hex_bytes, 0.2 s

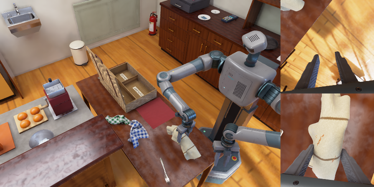R 288 1278 803, -1 100 0, 82 1 57, 68. L 454 1161 552, -2 98 -20, 100 0 -9, 41. Base. Camera 1403, -1 71 70, 100 1 0

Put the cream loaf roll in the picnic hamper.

8B27DA68F81F7FF8017AC800800800800800800ADB800800800
